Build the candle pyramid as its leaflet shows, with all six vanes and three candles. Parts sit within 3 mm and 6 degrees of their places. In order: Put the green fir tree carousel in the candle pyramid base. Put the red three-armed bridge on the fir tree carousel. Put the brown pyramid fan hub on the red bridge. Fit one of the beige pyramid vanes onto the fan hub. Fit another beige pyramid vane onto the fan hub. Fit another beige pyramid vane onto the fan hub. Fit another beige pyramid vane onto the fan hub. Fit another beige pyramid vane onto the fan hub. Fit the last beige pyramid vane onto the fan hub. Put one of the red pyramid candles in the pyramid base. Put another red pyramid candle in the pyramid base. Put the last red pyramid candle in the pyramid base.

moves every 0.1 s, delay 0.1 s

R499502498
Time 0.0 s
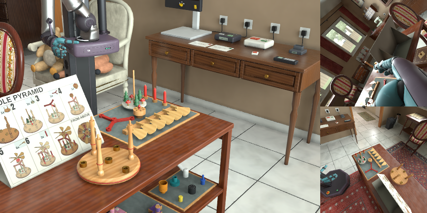C524 R392625722594502465465505407096t515488623i521606624m504606625r487607622l472604602e353542784

R499501499 B500501496
B500508490
B500518482
B500529474
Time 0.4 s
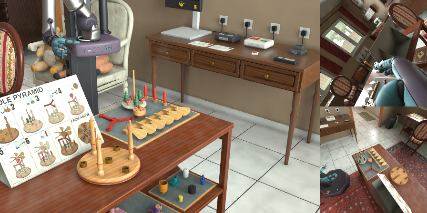C524 R393625723593502463463505407096t515488623i521606624m504606625r487607622l472604602e354542785

B499539468
B499548462
B498556456
B499562451
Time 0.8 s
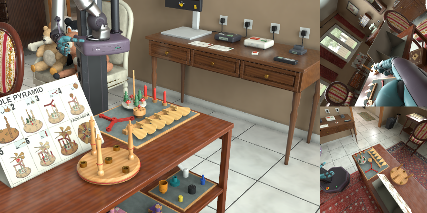C524 R397625732588502453453505412096t515488623i521606624m504606625r487607622l472604602e364542797

B499565447
B500567444
B500568442
B500568442
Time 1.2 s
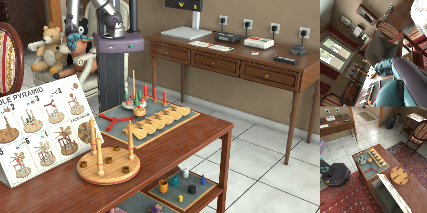C524 R404625747579501439439505421096t515488623i521606624m504606625r487607622l472604602e384542814

B500568444
B500564447
B500559451
B500553455
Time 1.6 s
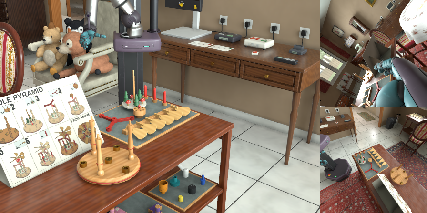C524 R418625757569502427427505432096t515488623i521606624m504606625r487607622l472604602e408542828

B499546461
B499537468
B500528476
B499519484
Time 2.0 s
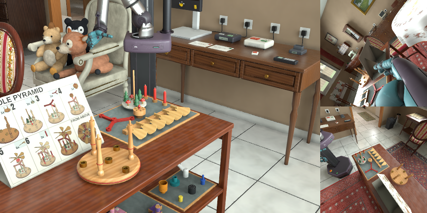C524 R425626763560502420420506440096t515488623i521606624m504606625r487607622l472604602e427541837

B499510492
hold
hold
hold
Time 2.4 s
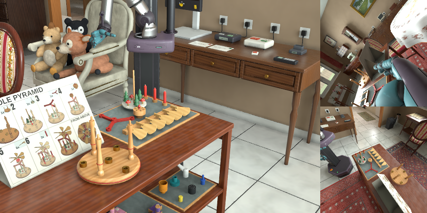C524 R428625765558502419419505442096t515488623i521606624m504606625r487607622l472604602e433541839

hold
hold
B500501499
B500504497
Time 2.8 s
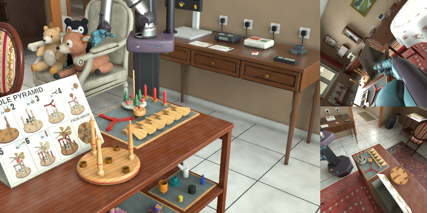C524 R428625765558502419419505442096t515488623i521606624m504606625r487607622l472604602e433541838

B501508495
B501513492
B501517490
B502520487
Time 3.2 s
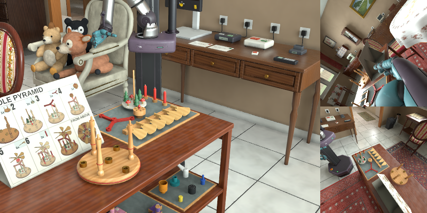C524 R430625765557502418418505443096t515488623i521606624m504606625r487607622l472604602e435541839

B502524485
B502528483
B502531481
B503535478
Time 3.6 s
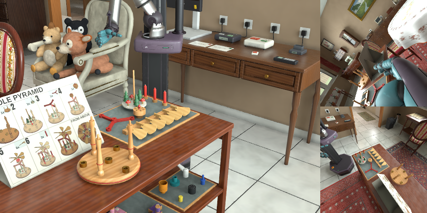C524 R437625766553502415415505447096t515488623i521606624m504606625r487607622l472604602e445541840

B504538475
B504542473
B504545472
B504548470
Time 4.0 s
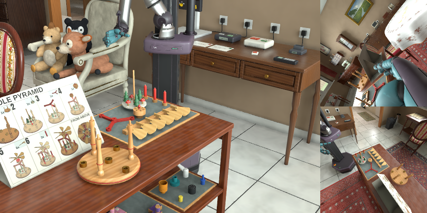C524 R447625767546502411411505454096t515488623i521606624m504606625r487607622l472604602e460541840

B505551468
B505554466
B506557464
B506560462
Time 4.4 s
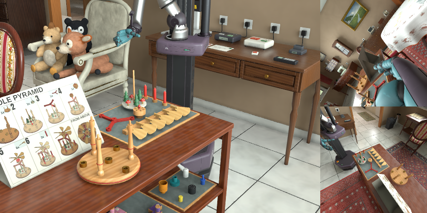C524 R461625768537502407407505463096t515488623i521606624m504606625r487607622l472604602e481541838

B506562461
B506564459
B507566458
B507568457
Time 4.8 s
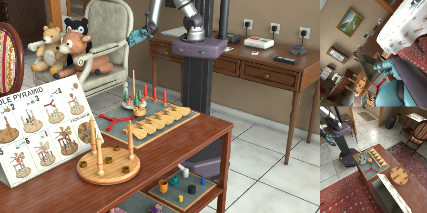C524 R478625766526502403404505474096t515488623i521606624m504606625r487607622l472604602e506541834

B508569456
B508571455
B508572454
B508574454
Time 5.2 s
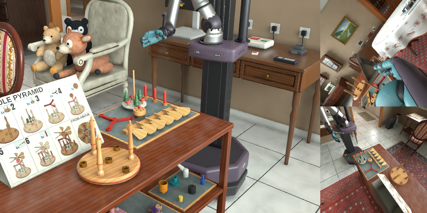C524 R496625762513502401401505487096t515488623i521606624m504606625r487607622l472604602e532541826

B508574453
B508575452
B508576452
B508576452
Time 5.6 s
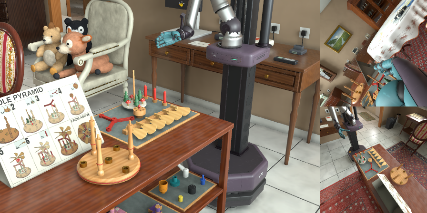C524 R515625755498502400400505502096t515488623i521606624m504606625r487607622l472604602e560541813

B508576452
B508576452
B508576452
B509575452
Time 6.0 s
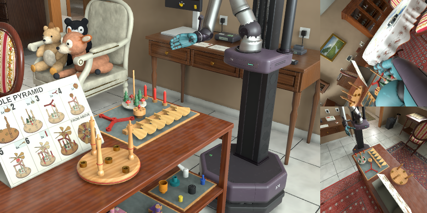C524 R533625745484502401401505516096t515488623i521606624m504606625r487607622l472604602e586541796

B509574453
B508573454
B507572454
B507571455
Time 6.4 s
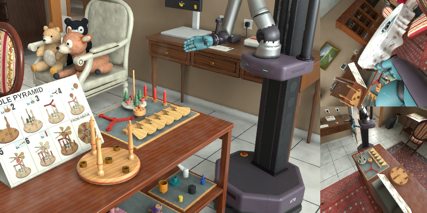C524 R549625733470502405405505530096t515488623i521606624m504606625r487607622l472604602e608541776

B507569456
B507568457
B507566458
B507564460
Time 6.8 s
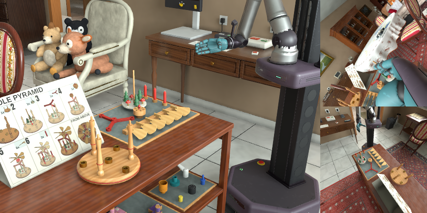C524 R562625720458502409410505542096t515488623i521606624m504606625r487607622l472604602e627541754

B506561462
B506559463
B506556464
B504555467
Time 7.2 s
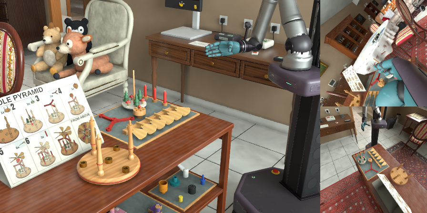C524 R572625708447502415415505553096t515488623i521606624m504606625r487607622l472604602e640541733

B502553471
B503550471
B504545471
B505541472
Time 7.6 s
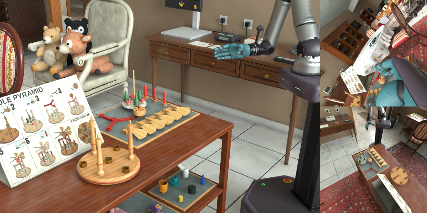C524 R580625694440502420420505560096t515488623i521606624m504606625r487607622l472604602e650541713

B504537475
B504533478
B503530480
B503527482
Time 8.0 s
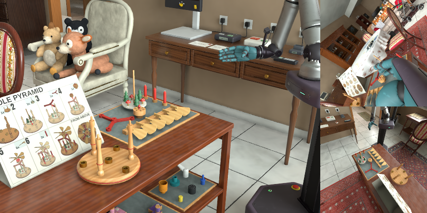C524 R584625686434502425425505566096t515488623i521606624m504606625r487607622l472604602e655541699

B503524483
B503521486
B502517490
B501512493
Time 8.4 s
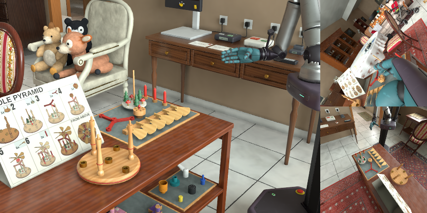C524 R586625681431502428428505569096t515488623i521606624m504606625r487607622l472604602e659540689

B500507496
B499503498
hold
hold
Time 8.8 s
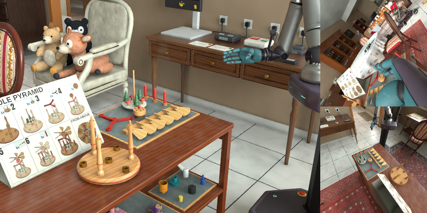C524 R587625679430502429429505570096t515488623i521606624m504606625r487607622l472604602e660540685

hold
R501501498
B501502498
B503507494
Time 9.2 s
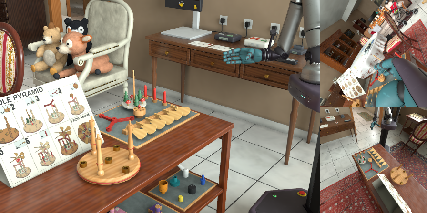C524 R587625679430502429429505570096t515488623i521606624m504606625r487607622l472604602e660540685

B506514488
B509521481
B512527475
B515533470
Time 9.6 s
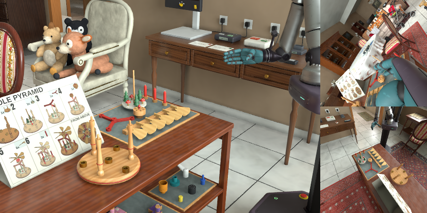C524 R587625676427502432432505573096t515488623i521606624m504606625r487607622l472604602e660540680

B518538465
B521544459
B523549454
B525553451
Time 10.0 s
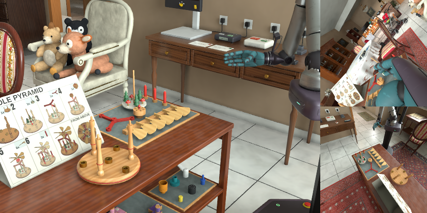C524 R585625669420502440440505580096t515488623i521606624m504606625r487607622l472604602e659540666

B527556448
B529559445
B533564441
R509500503 B533566439
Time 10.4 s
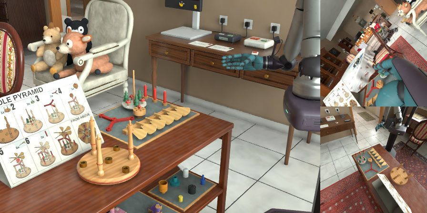C524 R579625658411503454454505589096t515488623i521606624m504606625r487607622l472604602e654540645

B532565439
B531564440
B531563440
B531562441
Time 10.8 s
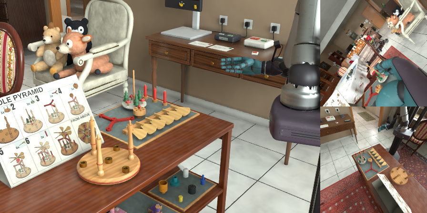C524 R574625648404502471471505596096t515488623i521606624m504606625r487607622l472604602e644540621

B530561442
B529559444
B528556447
B525553451
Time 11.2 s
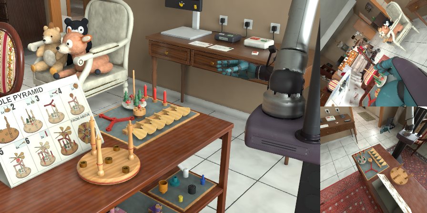C524 R565625639401503488488505599096t515488623i521606624m504606625r487607622l472604602e631540600

B523549455
B520544459
B518539463
B516533469
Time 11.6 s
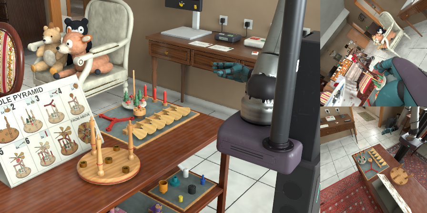C524 R559625633400502501502505600096t515488623i521606624m504606625r487607622l472604602e618540585

B513527475
B510521481
B506515486
B503508492
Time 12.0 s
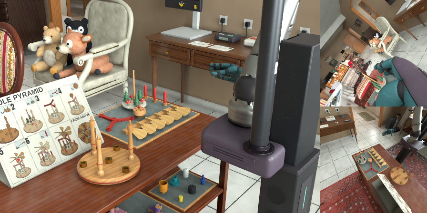C524 R554625630400502508509505599096t515488623i521606624m504606625r487607622l472604602e609540577

hold
hold
hold
hold
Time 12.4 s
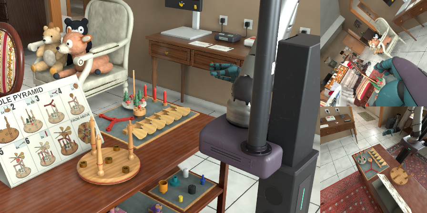C524 R555625630400502509509505599096t515488623i521606624m504606625r487607622l472604602e608540576

hold
R501500498m500499500
Ri498500500m500485500r500492501l500499501
Ri496500500m500453485r500462496l502480507
Ri495500500m501445465r502438471l505448498
Rm502460454r502448450l507438471
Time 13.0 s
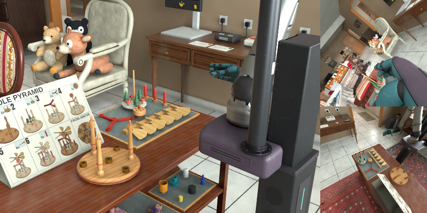C524 R554625630400502509509505599092t515488623i519606624m504584623r487592623l472599605e608540576

Ri498500500m502484465r503475452l505460452
Rr501496474
Rl500501483
Rr500500498l501500498
